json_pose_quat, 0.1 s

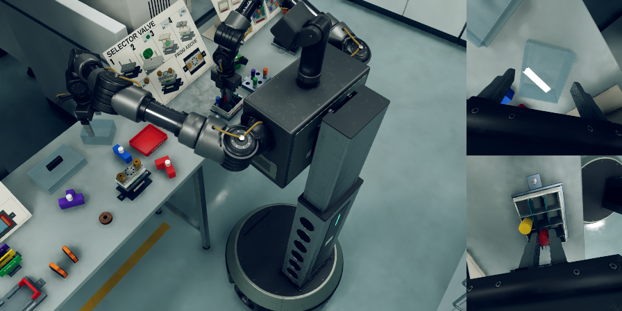R 417 -36 71, 0 0 -100, -99 -13 0, 16. L 657 402 80, 0 0 -100, 67 -74 0, 94. Base. Camera -418 762 1251, 42 -42 -80, -71 -71 0
{"right": {"position": [0.417, -0.036, 0.071], "rotation": [0.000, -0.752, 0.659, 0.001], "gripper": 0.016}, "left": {"position": [0.657, 0.402, 0.080], "rotation": [0.001, 0.933, 0.361, 0.001], "gripper": 0.094}, "base": [0.000, 0.000, 0.000]}

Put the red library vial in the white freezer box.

{"right": {"position": [0.416, -0.036, 0.068], "gripper": 0.000}}
